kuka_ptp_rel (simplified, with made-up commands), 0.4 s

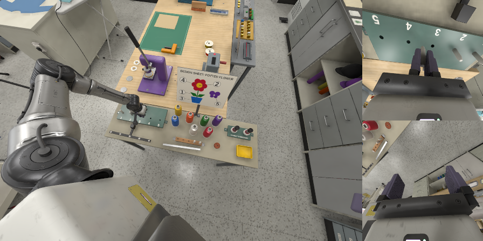R joints 132 71 -113 123 -69 98 -129, 384 -347 603, 0 0 -100, 0 -100 0, 94. L joints 56 73 -115 99 61 -37 71, 301 479 101, 0 0 -100, -47 88 0, 12. Torso joints 670. Base. Head 39 69. Camera 203 35 895, 28 23 -93, 63 -77 0

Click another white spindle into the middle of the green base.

R: PTP_REL {A1 -0.01, A2 -0.03, A3 0.01, A4 0.05, A5 0.05, A6 -0.06, A7 0.08}
L: PTP_REL {A1 0.32, A2 -0.83, A3 -3.69, A4 -5.93, A5 4.96, A6 5.30, A7 -5.80}
L: GRIP(0.2)
